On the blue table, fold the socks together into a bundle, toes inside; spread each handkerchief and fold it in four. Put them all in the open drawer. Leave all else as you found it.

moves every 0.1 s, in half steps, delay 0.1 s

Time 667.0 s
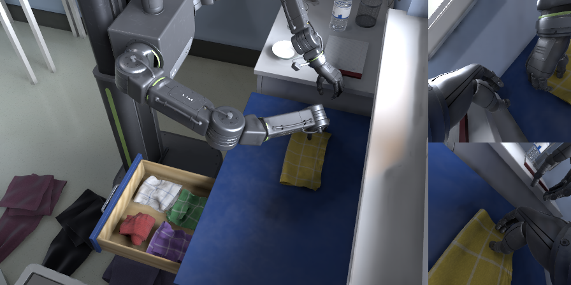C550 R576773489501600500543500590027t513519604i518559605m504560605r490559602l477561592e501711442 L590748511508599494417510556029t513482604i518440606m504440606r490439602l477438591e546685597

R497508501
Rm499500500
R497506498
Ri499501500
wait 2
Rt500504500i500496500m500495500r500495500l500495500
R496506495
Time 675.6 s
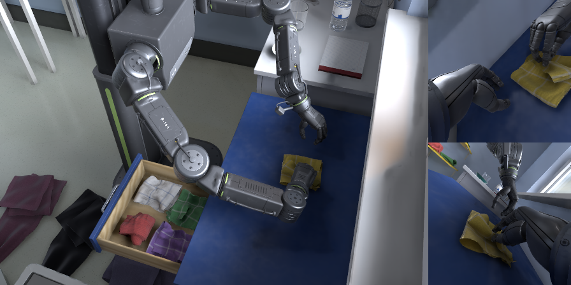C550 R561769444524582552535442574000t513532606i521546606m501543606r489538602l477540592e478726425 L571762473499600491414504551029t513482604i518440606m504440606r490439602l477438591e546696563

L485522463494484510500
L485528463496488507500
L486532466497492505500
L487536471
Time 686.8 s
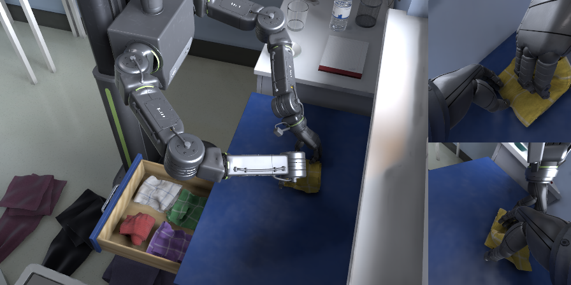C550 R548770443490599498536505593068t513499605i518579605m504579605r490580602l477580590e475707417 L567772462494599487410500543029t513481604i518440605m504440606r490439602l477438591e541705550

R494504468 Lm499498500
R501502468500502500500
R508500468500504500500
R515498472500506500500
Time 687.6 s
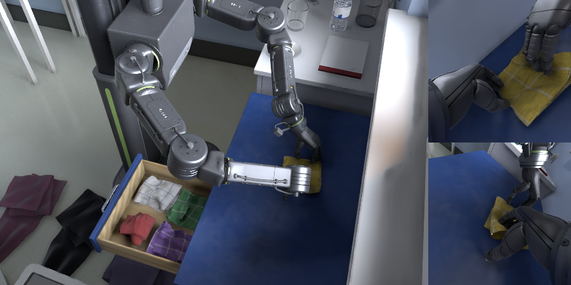C550 R551771433490599499541505591068t513499605i518579605m504579605r490580602l477580590e477709418 L567773462494599488410500543029t513481604i518440605m503439605r490439602l477438591e541705550

R530498481498508499500
R530498478498510499500
R529498480500510500500
R526498476
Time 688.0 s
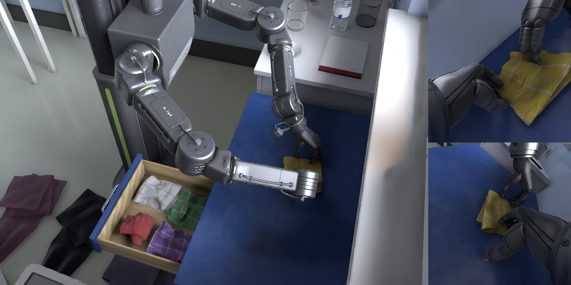C550 R556771429490599500546505589068t513499605i518579605m504579605r490580602l477580590e481709421 L567773462494599488410500543029t513481604i518440605m503440605r490439602l477438591e541705550

R523498474498506499500
R518496471 Lm500499501
R512492470
R504486470
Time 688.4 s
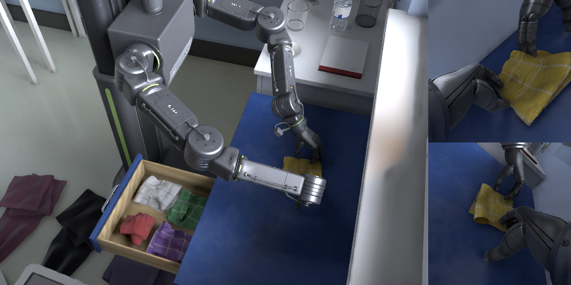C550 R560771424490599500549505587068t513499605i518579605m504579605r490580602l477580590e487710426 L567773462494599488410500543029t513481604i518440605m503440605r490439602l477438591e541705550

R500480474
R497472482
R494468487
R494470494
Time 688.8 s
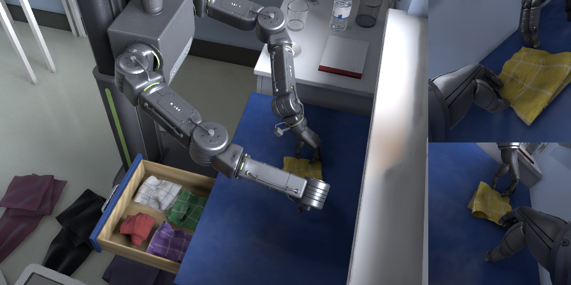C550 R561768420490600500549505587068t513499605i518579605m504579605r490580602l477580590e490709429 L567773462494599488410500543029t513481604i518440605m503440605r490439602l477438591e541705550

R495474497
hold
hold
hold
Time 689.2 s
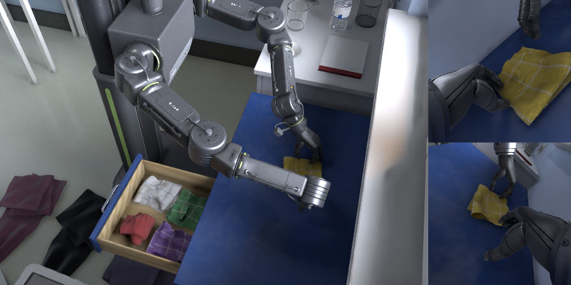C550 R560764419490600499549505587068t513499605i518579605m504579605r490580602l477580590e489707427 L567773462494599488410500543029t513481604i518440605m503440605r490439602l477438591e541705550

hold
hold
hold
R497498505
R496498507
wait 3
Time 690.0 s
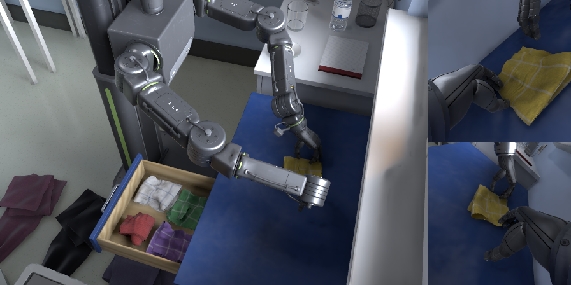C550 R560764419490599499549505587068t513499605i518579605m504579605r490580602l477580590e489707427 L567773462494599488410500543029t513481604i518440605m503440605r490439602l477438591e541705550

hold
R498492511t500506500i500495500m500495500r500494500l500489502e501492498 L502484508499502502500m500499500
R499488521501496498500t500511500i500489500m500489500r500488500l500483502e498488496 L505466515496502502500
R499484537502494497500t500512500i500488500m500488500r500488500l500484501 L509440527493506503500
R500482549503490495500t500511500i500489500m500488500r500488500l500494500 L511424540491508504500m500501500
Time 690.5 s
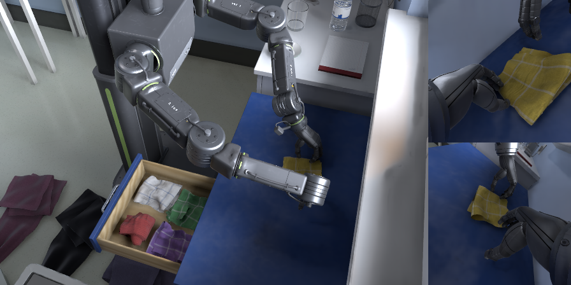C550 R560764420490599499548505587059t513503605i518575605m504575605r490575602l477571592e488706426 L568771463494599487410500544029t513481604i518440605m503439606r490439602l477438591e542704551

R501486564502488492500t500511500i500489500m500489500r500490500l500496500 L512418552487510506500
R505490571502488492500t500509500i500495500m500495500r500495500 L511420563484510507500
R506494579502488492500t500503500i500495500m500496500r500496500 L508424571482510506500e524464599
R506496579501486494500i500499500m500499500e499502502 L505428576481510507500e516464604
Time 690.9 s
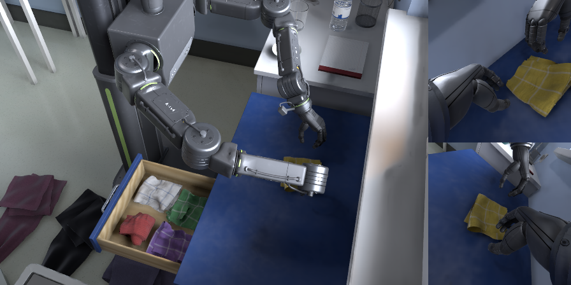C550 R561762429494600500543503590032t513516605i518562605m504561605r490562602l477562592e485705423 L569759470490598481412501548029t513481604i518440605m503440605r490439602l477438591e546698563

R504496578501486494500t500504499i500495499m500497499e507502504 L502428577481510507500
R506496574501486494500t500502500i500499500m500499500e509500508 L499428577480510509500
R505496569502488497500t500506499i500496499m500498499 L497424573480510509500
R504500561500490496500t499500500i500501500m499500500 L495422570479510511500
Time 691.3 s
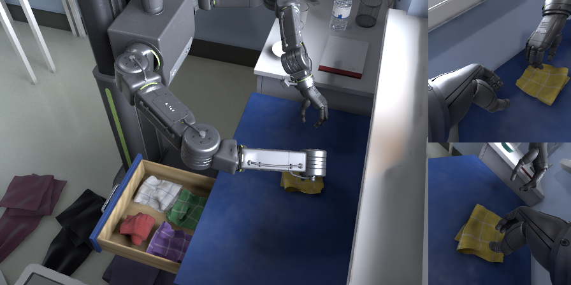C550 R562761442497600500536501593026t513519604i518558605m504559605r490560602l477561592e485705423 L570747481486595472415503552029t513481604i518440605m503440605r490439602l477438591e549692581

R502506553499490497500t500499500 L491420565478510512500
R501512548499492497500 L487418563478510512500
R502516543501492498500 L483418558477510514500
R500518538501492498500 L483418555477510514500
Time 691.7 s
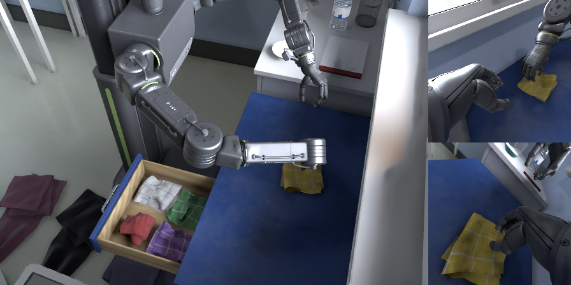C550 R563762451499600500531500595026t513520604i518559605m503559605r490560602l477561592e487705424 L569734492478590461418504556029t513481604i518440605m503440605r490439602l477438591e547689597

R501518529 L482430545481508512500
R502514520499496497500 L485446536485506509500
L488466519491504506500
R498504503 Le495492511
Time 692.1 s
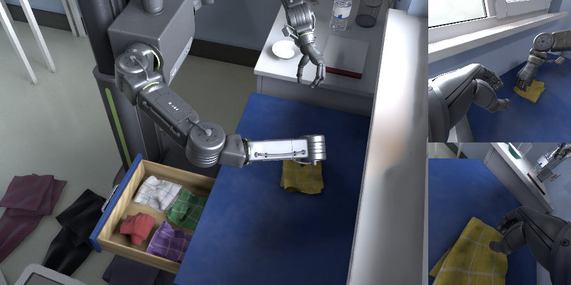C550 R564765456499600500527500596027t513519604i518559605m503559605r490560602l477561592e488707426 L566722499471583453420506560029t513481604i518440605m503440605r490439602l477438591e544687608

L496494502
R497500501
hold
hold
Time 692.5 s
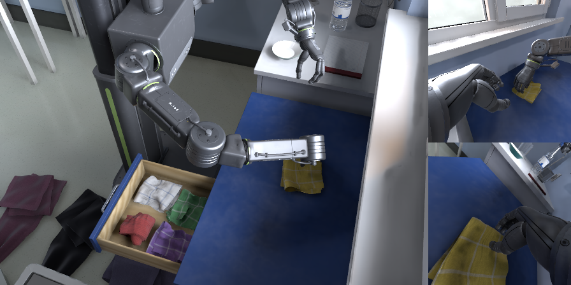C550 R564766456500600500527500596027t513519604i518559605m503559605r490560602l477561592e488708426 L566720500469582452420505560029t513481604i518440605m503440605r490439602l477438591e543686610

hold
hold
R498498499 L497500498
R499498497
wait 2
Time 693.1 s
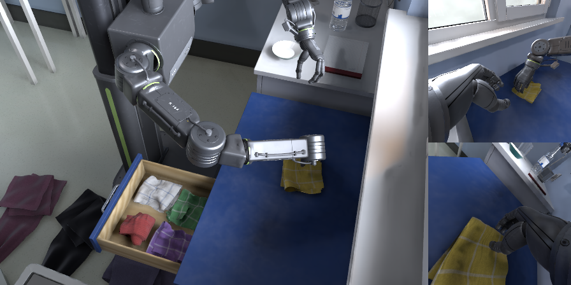C550 R564766456500600500527500596027t513519604i518559605m503559605r490560602l477561592e488708426 L566720500469582452420505560029t513481604i518440605m503440605r490439602l477438591e543686609

R497498501
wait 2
R498504503500494500500
R498512508500490500500
R499522513500488500500
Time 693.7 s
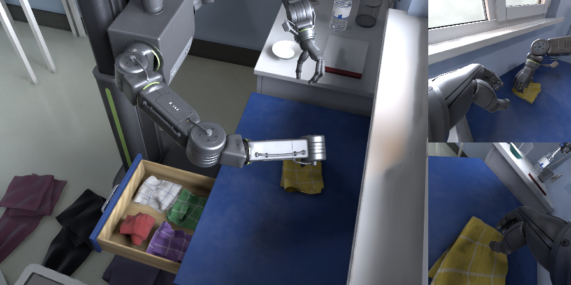C550 R564766456500600500525500597027t513519604i518559605m503559605r490560602l477561592e488708427 L566720500469582452420505560029t513481604i518440605m503440605r490439602l477438591e543686609

R498528515500490500500
R497526512500492500500
R498522508
hold
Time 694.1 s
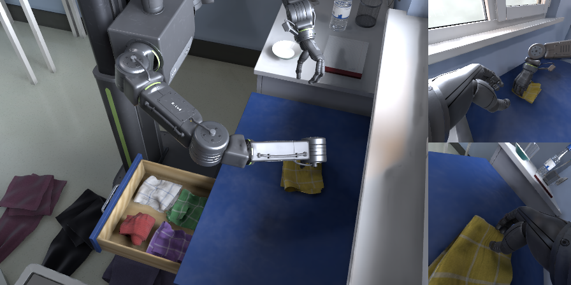C550 R564771458500600500520500598027t513519604i518559605m503559605r490560602l477561592e490710429 L566720500469582452420505560029t513481604i518440605m503440605r490439602l477438591e543686609

R498506503
hold
R497500501
hold
hold
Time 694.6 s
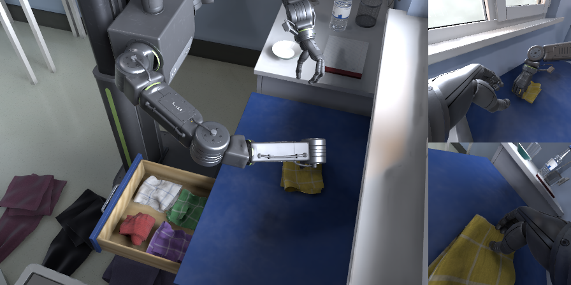C550 R564772459500600500519500598027t513519604i518559605m503559605r490560602l477561592e491711430 L566720500469582452420505560029t513481604i518440605m503440605r490439602l477438591e543686609

hold
R497502501
R497504501
R497506501
R499506502
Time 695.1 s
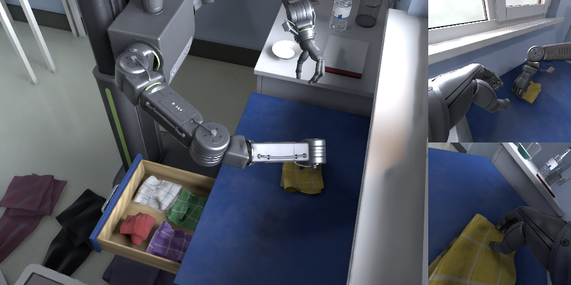C550 R564773459500600500519500598027t513519604i518559605m503559605r490560602l477561592e491711430 L566720500469582452420505560029t513481604i518440605m503440605r490439602l477438591e543686609

R499506502
R497506501
hold
Rt499501500
R497504501
Rt500505500i500498500m501499500r500495500l500496500
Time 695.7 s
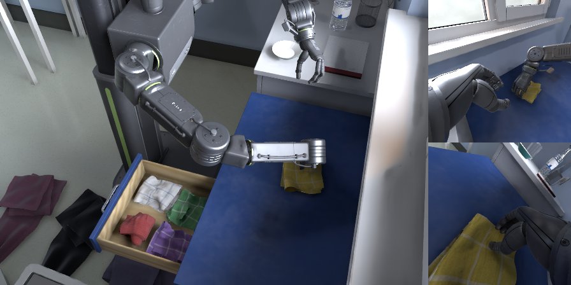C550 R564773459500600500519500598027t513519604i518559605m503559605r490560602l477561592e491712430 L565720500469582452420505560029t513481604i518440605m503440605r490439602l477438591e543686609

Rt501512497i500495499m501497499l500495500
Rt502519495i500491498m501495499r500495500l500495500
Rt501513496i500493498m500496499r500497500l500496500
Rt500504500i500497500m500498500r500497500l500497500
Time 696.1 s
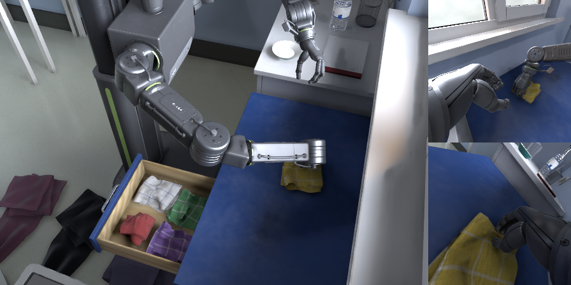C550 R564773459500600500519500598010t514531601i518553604m504556604r490555602l477556592e491712430 L566720500469582452420505560029t513481604i518440605m503440605r490439602l477438591e543686609

R497502498t500505499i500496499m500497500r500497500l500497500
R496502495t500507498i500495499m500496500
R497504493t501509497i500494499m500496500r500497500l500497500
R497502493t501507498i500495499m500496500r500497500l500497500
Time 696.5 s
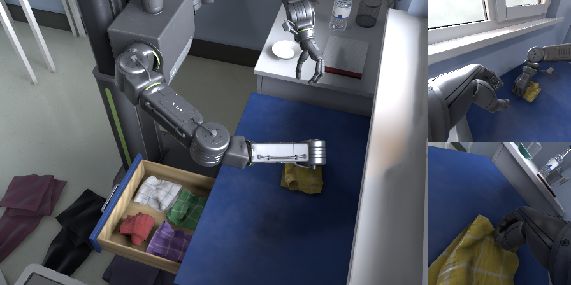C550 R564773459500600500519500598000t514537600i518549603m504551603r490552602l477553592e491712430 L566720500469582452420505560029t513481604i518440605m503440605r490439602l477438591e543686609

R497504493i499494499r500497500l500497500
R495504492t501508497i499493498m500497499r500497500l500497500
R496504491m500497499r500497500
R496504491t501509497i500492498l500498500
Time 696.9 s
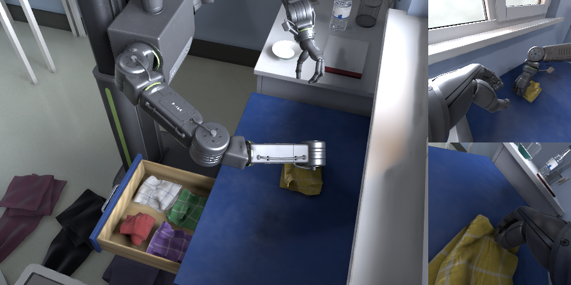C550 R564773458500600501519499598000t514538601i517549604m504549603r490548602l477550592e491712430 L565720500469582452420505560029t513481604i518440605m503440605r490439602l477438591e543686609

R496504491m500497500
Rt501509496m500497500r500499500l500499500
R497506493t501510495i499491497m500496499r500498500l500498500
Ri499490497m500496499
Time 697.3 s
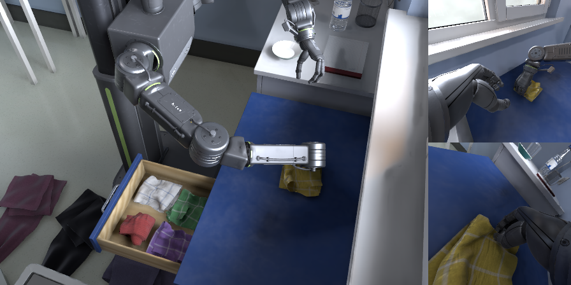C550 R564773457500600501519499598000t514538601i518549604m504548604r490546602l476548592e490712430 L565720500469582452420505560029t513481604i518440605m503440605r490439602l477438591e543686609

R498504496t501511495
hold
Rm500496499r500499500l501499500
Rt501512495
Rr500499500
Ri500490496l500499500
Rm500496498r500499500
Rt501513494i500489496
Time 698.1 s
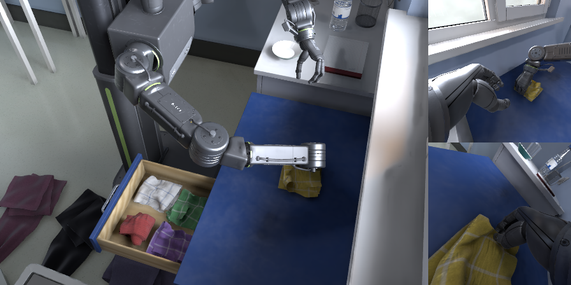C550 R564773456500600501519499598000t514537602i517548605m503547604r490543602l477545592e490712430 L565720500469582452420505560029t513481604i518440605m503440605r490439602l477438591e543686609

R498502499
R497492498
R497478498
R496458495
R495442492498502499500
R491436488
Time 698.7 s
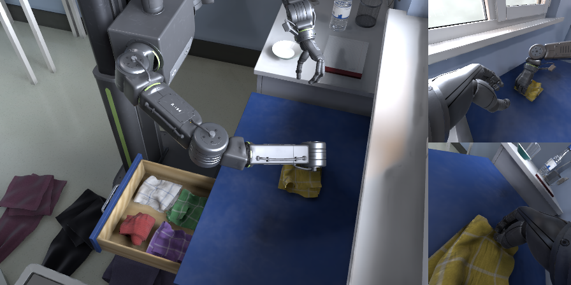C550 R563771456500600500519500598000t513537602i518548605m503547604r490543602l477545592e490711429 L566720500469582452420505560029t513481604i518440605m503440605r490439602l477438591e543686609

R490438482
R487442475500504500500
R485444472
R482444468499506502500
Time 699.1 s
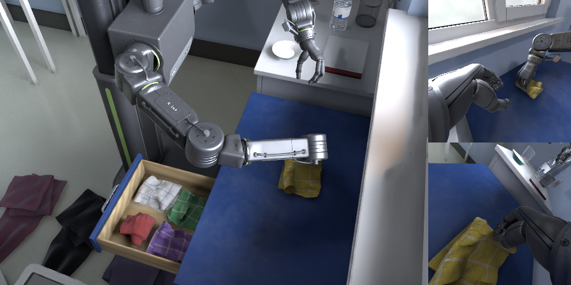C550 R562761453500600500520500598000t513538602i518548605m503547604r490543602l477545592e487706425 L566720500469582452420505560029t513481604i518440605m503440605r490439602l477438591e543686609

R480444467e485468482
R479444469e483460482
R479444473e482460484
R475444475e480462483
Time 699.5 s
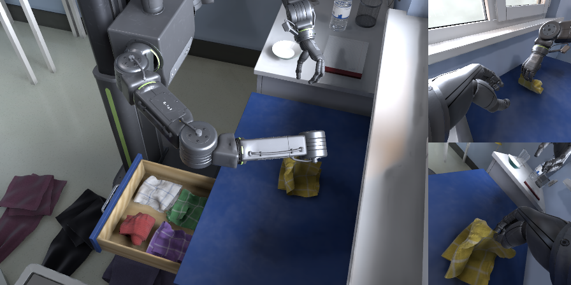C550 R559752448500600499523501597000t513538602i518548605m503547604r490543602l477545592e483701421 L566720500469582452420505560029t513481604i518440605m503440605r490439602l477438591e543686609

R475446480e480462483
R477456484e483466490
R481466488e486476492
Re495486497
